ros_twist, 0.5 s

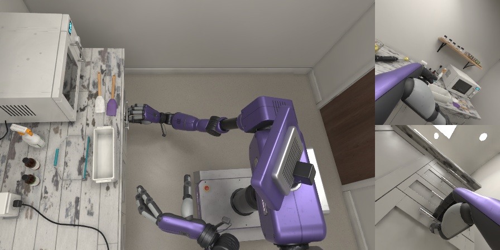R 860 -657 407, 97 0 -23, 23 0 97, 16, tips 27 59 218, 37 101 220, 7 103 219, -22 104 213, -48 107 191. L 632 -10 1186, 21 -92 -32, -98 -21 -5, 168, tips 26 18 216, 37 -182 218, 7 -183 219, -22 -184 213, -49 -181 180. Camera 669 168 2274, -13 -38 -92, -99 8 11

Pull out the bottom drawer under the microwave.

right_twist: {linear: {x: 0.001, y: 0.001, z: 0.000}, angular: {x: 0.00, y: 0.00, z: 0.00}}
right_gripper: {position: 0.000}
right_thumb: {thumb_x: -0.001, thumb_y: 0.015, thumb_z: 0.000}
right_index: {index_x: 0.000, index_y: -0.008, index_z: -0.001}
right_middle: {middle_x: 0.000, middle_y: -0.016, middle_z: 0.000}
right_ring: {ring_x: 0.000, ring_y: -0.016, ring_z: 0.000}
right_little: {little_x: -0.001, little_y: -0.017, little_z: 0.000}
left_twist: {linear: {x: 0.000, y: 0.000, z: 0.000}, angular: {x: 0.00, y: 0.00, z: 0.00}}
left_gripper: {position: 0.168}
left_thumb: {thumb_x: 0.000, thumb_y: 0.000, thumb_z: 0.000}
left_index: {index_x: 0.000, index_y: 0.000, index_z: 0.000}
left_middle: {middle_x: 0.000, middle_y: 0.000, middle_z: 0.000}
left_ring: {ring_x: 0.000, ring_y: 0.000, ring_z: 0.000}
left_little: {little_x: 0.000, little_y: 0.000, little_z: 0.000}
